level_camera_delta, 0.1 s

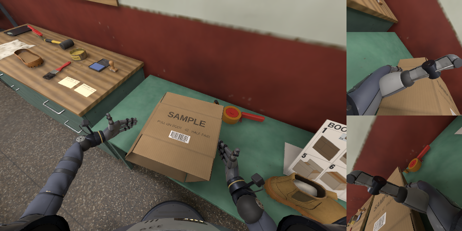R 158 536 242, -73 12 67, 67 28 68, 96, tips 122 1 32, 22 113 121, 3 111 125, -15 113 120, -30 109 99. L -206 593 383, 99 12 0, 4 -29 -96, 96, tips 122 -1 31, 22 -115 120, 4 -116 124, -13 -115 119, -30 -109 99. Base. Head 0 52. Camera 1462, 0 79 62, 100 0 0

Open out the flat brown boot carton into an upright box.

R500500500t500500500i500505497m500500500r500500500l500500500 L500500500500500500499t501488506i501496497m500497499r500500500l500500500 B500500500 E500499
